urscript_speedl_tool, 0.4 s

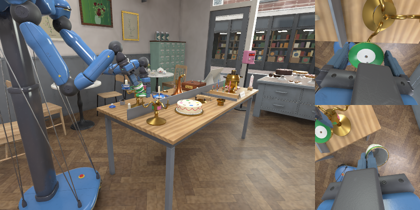R -126 207 1024, 43 89 14, 52 -12 -85, 7. L -93 327 1253, 1 100 0, 62 -1 -78, 93. Base. Camera 555, 0 31 95, 100 -1 0

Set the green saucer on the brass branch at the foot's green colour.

speedl(in_tool([0.000, 0.000, 0.000, 0.00, 0.00, 0.00]), a=5) # right
rq_move(237) # right
speedl(in_tool([-0.002, 0.001, 0.035, 0.00, 0.00, 0.00]), a=5) # left
rq_move(16) # left
set_base([0.000, 0.000, 0.000])
